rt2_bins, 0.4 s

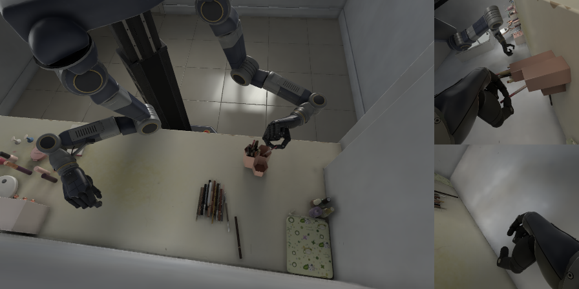R 250 -411 134, 58 0 -82, 82 0 58, 14, tips 17 26 106, 17 68 108, 7 43 74, -10 40 66, -22 39 59. L 461 155 125, 58 -79 -20, 76 61 -23, 0, tips 18 -38 107, 19 -52 108, 7 -45 63, -11 -43 56, -22 -42 51. Camera 631 -180 841, -39 24 -89, 61 79 -5

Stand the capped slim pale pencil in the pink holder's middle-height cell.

0 128 128 128 128 128 128 216 128 128 128 128 128 128 128 128 128 128 128 128 128 128 128 126 127 123 128 128 128 255 128 128 128 128 128 128 128 128 128 128 128 128 128 128 128
